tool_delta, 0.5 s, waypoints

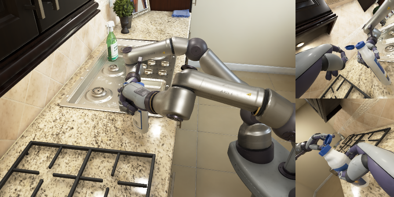R -31 571 786, 56 21 -80, -82 1 -57, 39, tips 17 26 137, 25 82 138, 6 82 137, -15 82 134. L -60 507 679, -35 87 35, 61 50 -62, 0, tips 36 -86 104, 29 -124 133, 6 -28 84, -11 -25 77. Camera 745, 0 57 82, 100 0 0

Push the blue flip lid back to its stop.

R501500500500500500485t504534488i498477494m500490497r500496499 L530495482500500500500t500500500i500500500m500500500r500500501
